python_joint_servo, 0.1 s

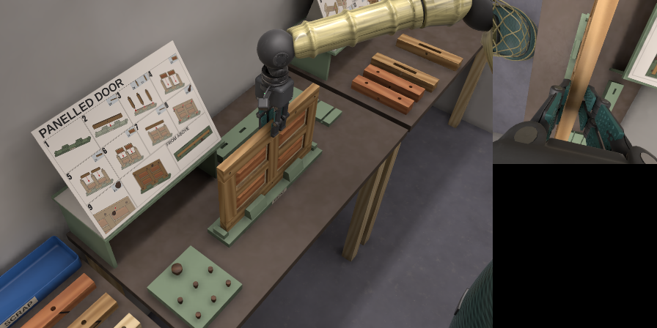R joints 128 33 57 93 -58 -80 -38, 778 -142 277, 0 0 -100, 100 -6 0, 26. Torso joints 561. Camera 285 661 1187, 38 -54 -75, -81 -58 0
arm.servo_j([2.242, 0.569, 0.991, 1.630, -1.020, -1.391, -0.662])
arm.gripper.move(0.026)
torso.move(0.561)

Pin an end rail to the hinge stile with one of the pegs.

arm.servo_j([2.280, 0.549, 1.009, 1.627, -1.017, -1.432, -0.675])
torso.move(0.560)
